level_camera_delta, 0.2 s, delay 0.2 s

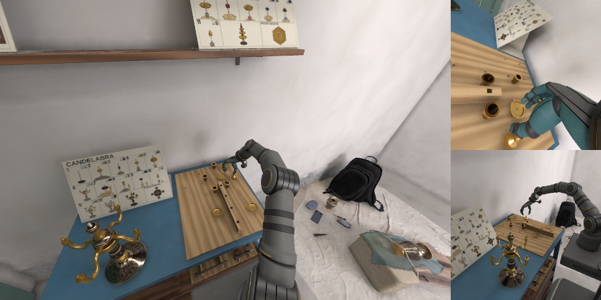R 25 605 626, -3 100 -5, -90 0 44, 39, tips 13 13 104, 20 66 105, 5 65 105. Base. Camera 707, 0 59 81, 100 0 0

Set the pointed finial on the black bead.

R539522538505497497501t500500500i500500500m500500500 B500500500
